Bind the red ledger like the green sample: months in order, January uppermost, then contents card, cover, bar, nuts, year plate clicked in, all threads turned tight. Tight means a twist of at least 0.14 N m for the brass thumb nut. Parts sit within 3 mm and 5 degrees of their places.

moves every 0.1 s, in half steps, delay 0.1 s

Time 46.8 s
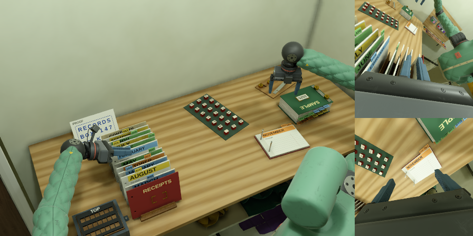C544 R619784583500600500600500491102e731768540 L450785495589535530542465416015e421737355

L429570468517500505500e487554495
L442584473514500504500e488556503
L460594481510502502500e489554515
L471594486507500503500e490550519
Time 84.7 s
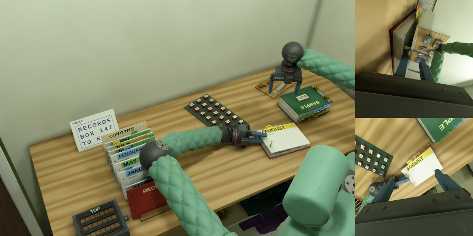C544 R619784583500600500600500491102e731768541 L600832559599512499512401505029e479763470

L438474476504500500500e470482479
L437456480510500502500e466470473
L432442480513500505500e464458467
L420434479517500507500e459448459
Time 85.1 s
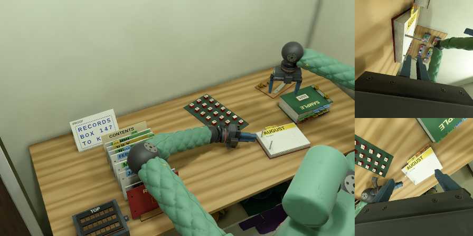C544 R619784583500600500600500491102e731768541 L587825554599513500513401499015e469755462

L411434475519500506500e455450453
L406438475519502506500e456458451
L400440475521502507500e455460446
L403444474521500507500e458464445
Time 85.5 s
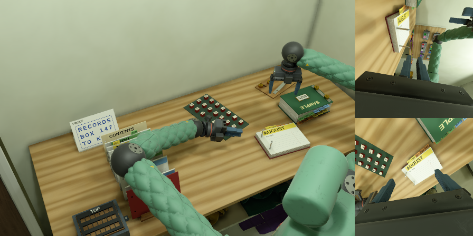C544 R619784583500600500600500491102e731768541 L567812550598518502518403485015e458743450

L401446473521500507500e457470443
L401450473521500507500e461474444
L398452474521500507500e464476446
L396452473523502508500e465480444
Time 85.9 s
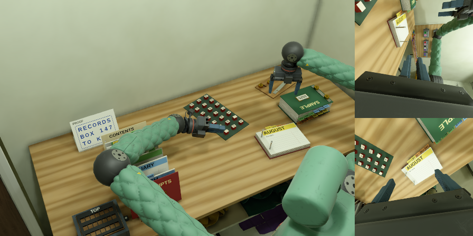C544 R619784583500600500600500491102e731768541 L546802545597522506523407470015e448735435

L396456473523502508500e467484445
L396458473523500508500e469488445
L394458472523500508500e470492444
L397460471521500507500e472498449
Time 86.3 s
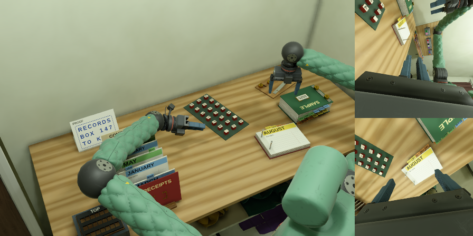C544 R619784583500600500600500491102e731768541 L524793539596526510528415455015e440730420

L396462473523500508500e474498450
L394466472523500508500e477502453
L394470472523500508500e478508456
L392470473523500508500e477514458
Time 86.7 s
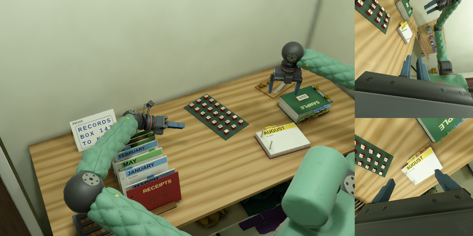C544 R619784583500600500600500491102e731768540 L501786534594529515532425442015e434729406

L390472473523502508500e479514458
L391478471523502508500e481516464
L391480471523500508500e482520466
L393484472523500508500e483524469
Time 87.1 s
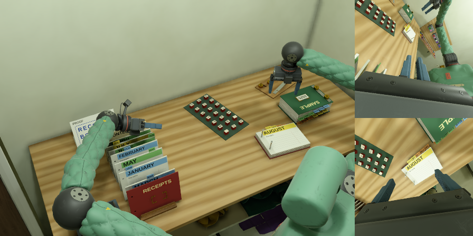C544 R619784583500600500600500491102e731768540 L478782529593532520536438430015e429731395

L391490471525500508500e483528473
L390496473525500508500e485530479
L390504473523500508500e485538485
L390514473523500508500e486542487
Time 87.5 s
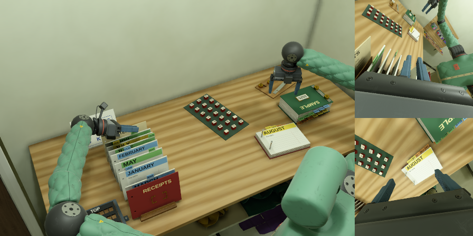C544 R619784583500600500600500491102e731768540 L454781524591533525539454420015e425736387

L394522472523500508500e487542495
L394536472523500508500e487550499
L404548475521500507500e489556506
L418568478517500507500e491562511
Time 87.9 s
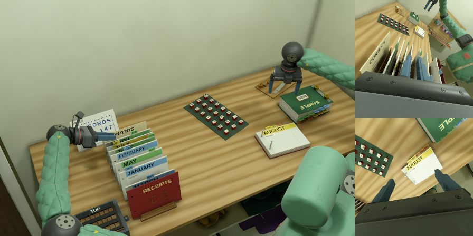C544 R619784583500600500600500491102e731768540 L432789518589533531541470414015e422744383

L434582483513500505500e492564523
L452592486511500505500e494566525
L465596490508500501500e498566525
L482578492504500500500e501550529
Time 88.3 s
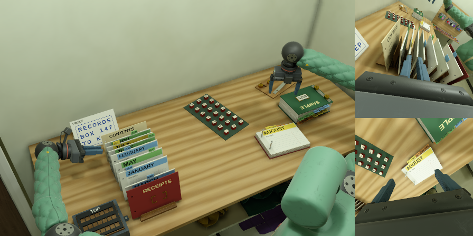C544 R619784583500600500600500491102e732768540 L420808516588533534542478412015e421756384

L490554493504500502500
L495524496
hold
hold
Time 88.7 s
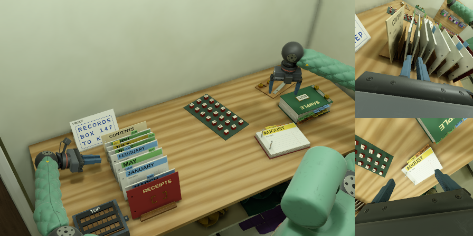C544 R619784583500600500600500491102e732768540 L419816515588533534542479412015e420760385

hold
L501498498
hold
L503498499
L520504504
L538512512
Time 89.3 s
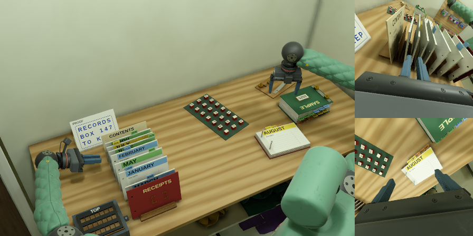C544 R619784583500600500600500491102e732768540 L419816516588533534542479412015e420760385

L548516516
L548514516
L537510511500498500500e503508523
L525508506
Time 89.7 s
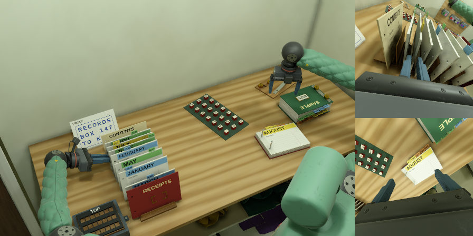C544 R619784583500600500600500491102e732768540 L429820519588533534542479412015e421761386

L513502501
L507500499
L503498499
hold
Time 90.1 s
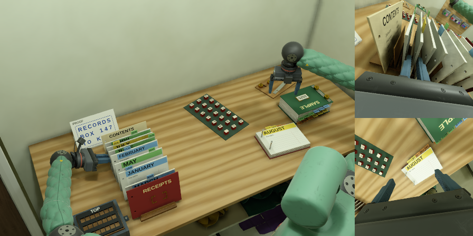C544 R619784583500600500600500491102e731768540 L432821520588533535543479412015e421761386

L501496498500500500485
hold
hold
hold
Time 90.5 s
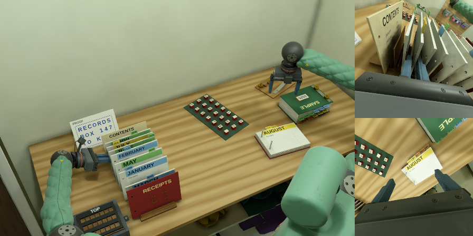C544 R619784583500600500600500491102e731768540 L432821520588533535543479412005e421761386

hold
hold
L498476499
L497450503
L495418507e507470520
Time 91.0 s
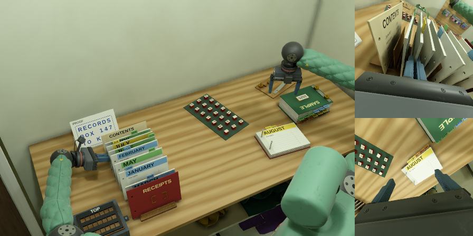C544 R619784583500600500600500491102e731768540 L431817521588534535543479412005e421759386

L493398510e510460524
L494388515e511462524
L492388514e512464529
L491388516e513466530
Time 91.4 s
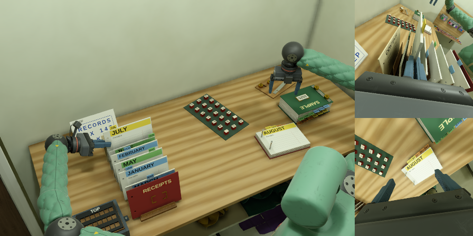C544 R619784583500600500600500491102e732768540 L430795524587534534543479412005e423749387

L494390515501500498500e515466532
L507406514499500497500
L523428512495500496500
L552462511489500495500
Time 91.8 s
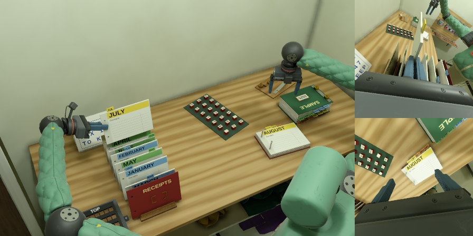C544 R619784583500600500600500491102e731768540 L431776528588534534543477412005e425740390

L577486513483500493500e512484529
L600498516480502491500e515484532
L606500517480502491500e515486537
L609506516478500491500e515488537
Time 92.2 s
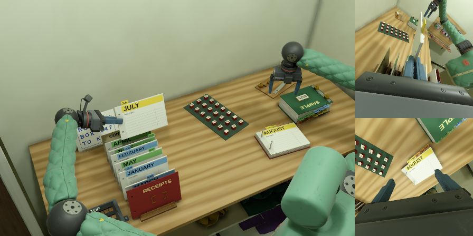C544 R619784583500600500600500491102e731768540 L451775532590534528540463416005e427735393

L607506515478500491500
L609508514478502491500
L607510515479502493500e519492547
L609514516477500492500e522490555
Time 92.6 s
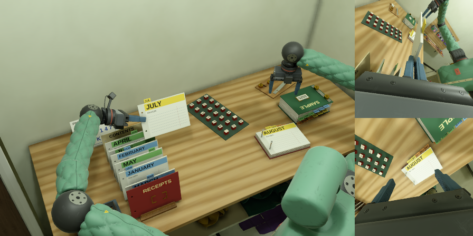C544 R619784583500600500600500491102e731768540 L474777536592533523538447424005e430731399

L607516515478500491500e522496555
L607522515478500491500e522504560
L604524516480500491500e524508562
L604526516480500491500e525510565
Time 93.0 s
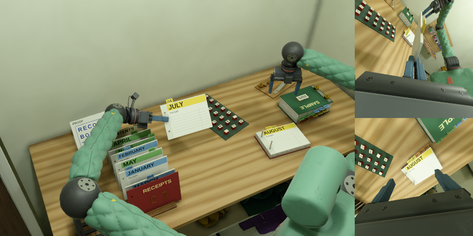C544 R619784583500600500600500491102e731768540 L497782540594531517534433434005e435729408

L600530514480500491500e526514566
L605532514478500491500
L605536514477502492500
L604534516480502491500e535522576
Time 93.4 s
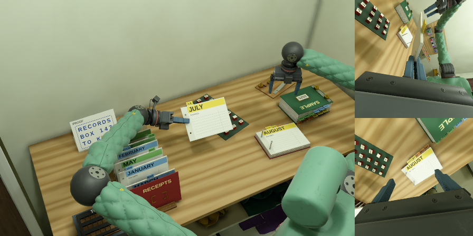C544 R619784583500600500600500491102e731768540 L518790544595528512530421446005e440731420

L601534517480500491500e536524574
L602534515480500491500e537528572
L602536515479500493500
L600534514479500493500
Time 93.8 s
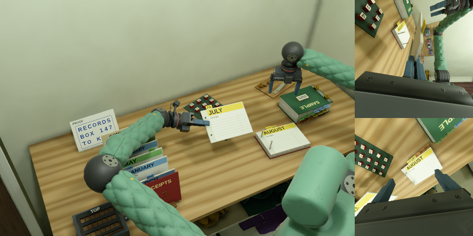C544 R619784583500600500600500491102e731768541 L540798548597524508525413459005e447734433

L600532514480500491500e545536573
L602534515480500491500e549540575
L602534515480500491500e554542577
L600534516480500491500
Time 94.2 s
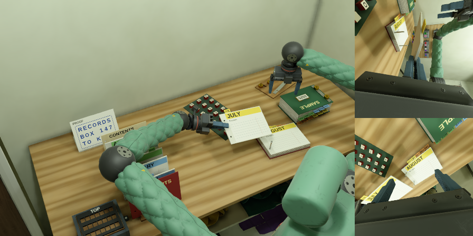C544 R619784583500600500600500491102e731768541 L562806552598520504520406473005e456740447

L601534517480500491500
L604532516478500491500e560548569
L602534515478500491500
L598532515479500493500
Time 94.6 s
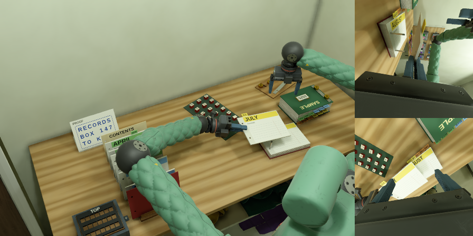C544 R619784583500600500600500491102e731768541 L583814556599515501515402488005e467748460

L596530515481500494500
L580522512485500494500e558542548
L562518507488500493500e552536542
L539510506491500496500e538528529
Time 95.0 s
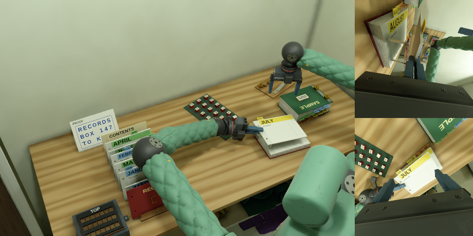C544 R619784583500600500600500491102e731768541 L600820559599510499510401500005e478755469

L525506502494500498500
L513500501
L507498499
L503496497
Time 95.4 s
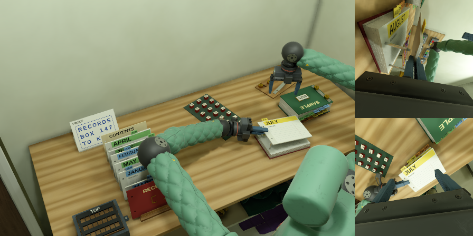C544 R619784583500600500600500491102e731768541 L604821560600510499510401503005e481757471

L502496496498500499500
hold
L501496498501500498500
hold
